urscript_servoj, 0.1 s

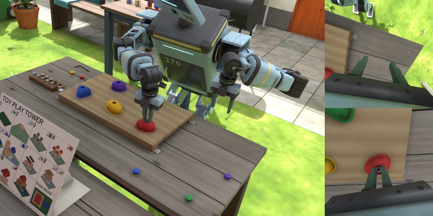R joints 123 -9 -85 53 87 -95 57, 567 89 889, 0 0 -100, -9 100 0, 15. L joints 118 74 -66 129 102 -106 57, 380 336 955, 0 0 -100, 0 100 0, 62. Torso joints 336. Base. Camera 1549 665 1684, -75 -39 -54, -51 85 9
servoj([2.1384, -0.1635, -1.4772, 0.9271, 1.5252, -1.6535, 0.9975]) # right
rq_move(221) # right
servoj([2.0516, 1.2904, -1.1464, 2.2527, 1.7835, -1.8580, 0.9923]) # left
rq_move(112) # left
set_torso([0.336])
set_base([0.000, 0.000, 0.0000])

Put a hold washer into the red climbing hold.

servoj([2.1380, -0.1625, -1.4769, 0.9286, 1.5248, -1.6539, 1.0007]) # right
rq_move(228) # right
set_base([0.000, 0.000, 0.0001])
